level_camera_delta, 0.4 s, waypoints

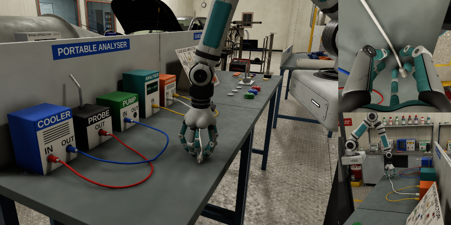R 99 399 802, 0 100 0, 7 0 -100, 48, tips 0 -32 147, 30 -10 146, 19 26 146, -19 26 147, -31 -10 147. Base. Camera 419, 0 32 95, 100 0 0

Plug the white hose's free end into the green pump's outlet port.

R500506500500500500473t500515500i486505500m491488500r508488500l515505500 B500500500
